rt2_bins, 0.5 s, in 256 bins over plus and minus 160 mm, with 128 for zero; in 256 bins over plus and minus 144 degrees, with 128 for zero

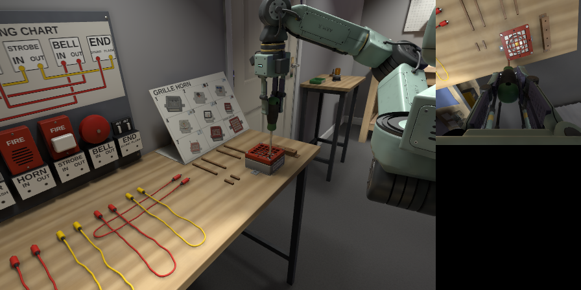R 587 -40 235, 0 0 -100, -9 -100 0, 31. Base. Camera 131 483 449, 73 -52 -44, -60 -80 -6

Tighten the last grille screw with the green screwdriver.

0 126 129 128 128 128 183 209 128 128 128
